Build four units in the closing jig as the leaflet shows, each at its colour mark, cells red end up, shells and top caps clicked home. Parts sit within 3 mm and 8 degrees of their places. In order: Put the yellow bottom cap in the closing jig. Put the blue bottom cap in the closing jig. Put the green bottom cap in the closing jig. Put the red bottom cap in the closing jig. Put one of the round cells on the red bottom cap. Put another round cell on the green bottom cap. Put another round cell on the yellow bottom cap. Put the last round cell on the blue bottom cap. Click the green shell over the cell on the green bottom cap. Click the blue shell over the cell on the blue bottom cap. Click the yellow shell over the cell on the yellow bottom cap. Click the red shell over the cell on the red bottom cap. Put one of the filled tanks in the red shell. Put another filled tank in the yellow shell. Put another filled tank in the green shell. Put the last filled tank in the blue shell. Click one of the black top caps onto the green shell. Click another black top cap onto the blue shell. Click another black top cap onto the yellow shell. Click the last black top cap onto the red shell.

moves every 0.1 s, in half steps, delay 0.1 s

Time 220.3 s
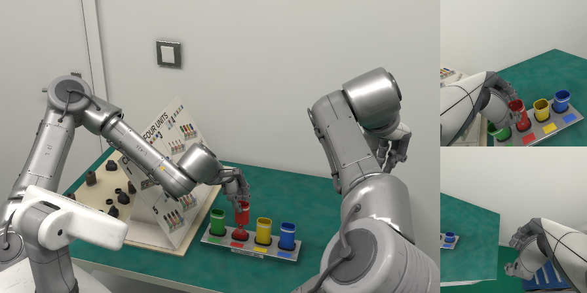C530 R576637464500600500567500574039t514523634i525578635m506578635r489543572e544603358 L513708531530595493471502404020t516467634i526431635m506430635r489453560e407631529

Lt499472489
Lt499472489
L498498499t498472489
Lt498472489
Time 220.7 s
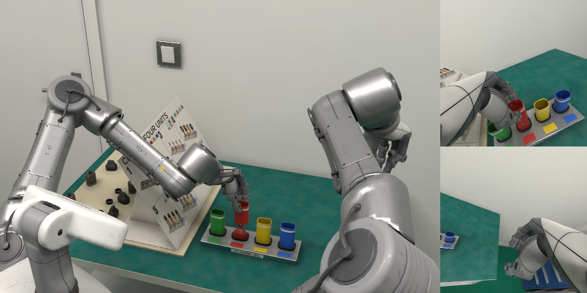C530 R576637464500600500567500574039t514523634i525578635m506578635r489543572e544603358 L513708531530595493471502404021t516467634i525431635m506430635r489453560e407631530

L497502498502494501500t498472489
L494506494503482502500t498472489
L495508492503480502500t498472489
L497506493t498472489
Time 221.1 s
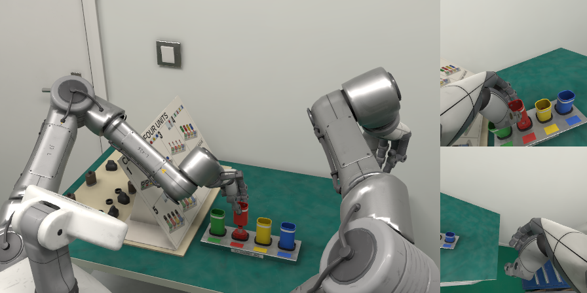C530 R576637464500600500567500574039t514523634i525578635m506578635r489543572e544603358 L513709531530595496479503402021t516467634i525431635m506430635r488453560e409631529

L497510498t498472489e513500499
L498520499t498472489
L498526499t498472489
L498528499t498472489
